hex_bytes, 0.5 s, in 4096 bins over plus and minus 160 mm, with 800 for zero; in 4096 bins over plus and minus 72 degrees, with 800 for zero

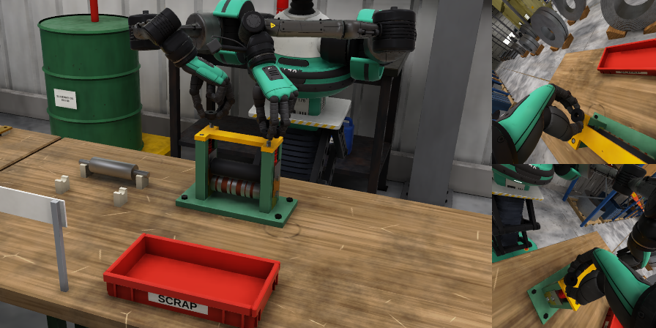R -66 426 1260, 1 100 0, 99 -1 16, 23, tips 13 27 124, 24 65 126, 6 65 126, -10 43 56, -22 42 51. L 63 428 1152, 1 100 0, -53 0 85, 22, tips 15 -27 124, 24 -64 125, 6 -63 125, -10 -43 56, -22 -41 51. Base. Camera 637, 1 40 92, 100 -3 0

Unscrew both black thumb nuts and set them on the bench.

7F38057DD800800800EBC81E84B7E77F37E57EE7F97EF7F68008008008008008008047FC7D3800800800ED9800800800800800800800800800800800800800800800800800800
